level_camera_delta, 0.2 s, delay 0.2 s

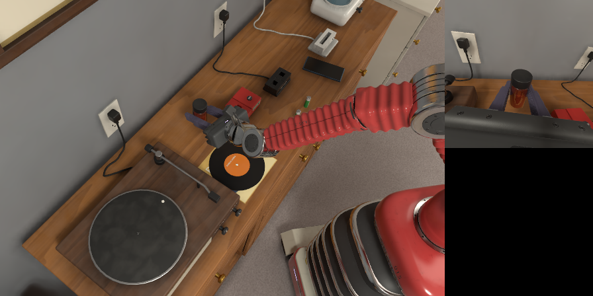R -40 908 663, -64 42 64, 71 0 70, 43. Camera 1016, 4 86 51, 100 -4 0

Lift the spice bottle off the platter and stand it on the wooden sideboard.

R503556510500500500491
